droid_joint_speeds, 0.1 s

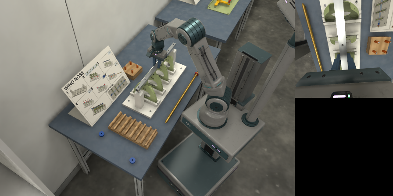R joints 63 26 -35 112 20 49 -127, 58 -457 197, 1 1 -100, 32 -95 0, 19. Torso joints 531. Base. Camera 829 341 1255, -41 -47 -78, -75 66 0

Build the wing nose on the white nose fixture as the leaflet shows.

[0.01, 0.15, 0.00, 0.04, 0.16, -0.14, -0.13, 1.00, 0.003, 0.000, 0.000, 0.00]
